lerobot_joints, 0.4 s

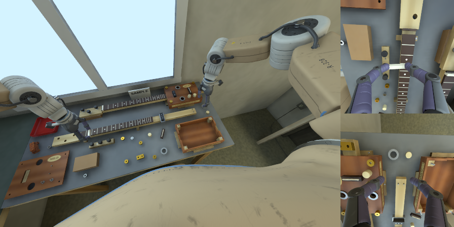R joints 92 27 -122 71 -61 11 -43, 460 -311 103, 0 0 -100, -100 1 0, 58, tips 0 -37 146, 0 37 146. L joints 94 38 -123 86 -59 5 -36, 416 338 96, 0 0 -100, 100 9 0, 33, tips 0 25 146, 0 -25 146. Torso joints 649. Base. Head -14 57. Camera 85 -17 645, 52 -13 -84, -25 -97 0
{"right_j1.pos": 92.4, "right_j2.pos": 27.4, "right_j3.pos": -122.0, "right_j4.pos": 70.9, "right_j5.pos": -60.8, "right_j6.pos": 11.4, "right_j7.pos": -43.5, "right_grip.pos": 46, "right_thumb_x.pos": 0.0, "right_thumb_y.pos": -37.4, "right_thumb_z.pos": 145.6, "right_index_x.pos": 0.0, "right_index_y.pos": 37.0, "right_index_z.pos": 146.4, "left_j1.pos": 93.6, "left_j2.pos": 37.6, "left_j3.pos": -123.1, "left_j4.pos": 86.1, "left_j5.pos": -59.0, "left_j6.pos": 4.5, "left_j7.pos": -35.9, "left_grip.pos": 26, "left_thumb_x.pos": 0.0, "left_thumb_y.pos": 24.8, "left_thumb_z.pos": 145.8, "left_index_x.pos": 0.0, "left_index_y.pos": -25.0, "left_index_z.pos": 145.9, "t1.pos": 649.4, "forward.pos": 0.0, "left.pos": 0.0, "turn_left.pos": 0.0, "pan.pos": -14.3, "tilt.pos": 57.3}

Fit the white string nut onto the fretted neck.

{"right_j1.pos": 92.3, "right_j2.pos": 27.4, "right_j3.pos": -122.0, "right_j4.pos": 70.8, "right_j5.pos": -60.8, "right_j6.pos": 11.4, "right_j7.pos": -43.5, "right_grip.pos": 46, "right_thumb_x.pos": 0.0, "right_thumb_y.pos": -37.5, "right_thumb_z.pos": 145.6, "right_index_x.pos": 0.0, "right_index_y.pos": 37.3, "right_index_z.pos": 146.5, "left_j1.pos": 92.8, "left_j2.pos": 39.4, "left_j3.pos": -127.0, "left_j4.pos": 72.4, "left_j5.pos": -56.2, "left_j6.pos": 11.8, "left_j7.pos": -52.6, "left_grip.pos": 15, "left_thumb_x.pos": 0.0, "left_thumb_y.pos": 16.7, "left_thumb_z.pos": 143.7, "left_index_x.pos": 0.0, "left_index_y.pos": -13.1, "left_index_z.pos": 142.7, "t1.pos": 649.5, "forward.pos": 0.0, "left.pos": -0.1, "turn_left.pos": 0.0, "pan.pos": -14.3, "tilt.pos": 57.3}
